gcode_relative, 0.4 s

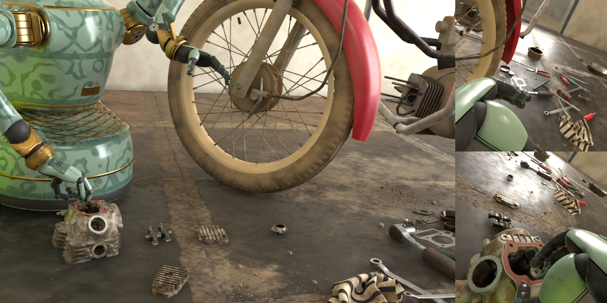R 287 -198 101, -5 24 -97, 93 37 4, 14, tips 14 21 90, 14 58 92, 5 37 62. L 421 96 377, 71 -55 -44, -55 -82 15, 81, tips 13 10 103, 18 -89 104, 3 -89 105. Camera 1201 -995 576, -53 80 -28, 82 56 7

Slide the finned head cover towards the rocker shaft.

T1 G91 G1 X1.4 Y2.0 Z3.4 A0.0 B0.0 C0.0 S13.7
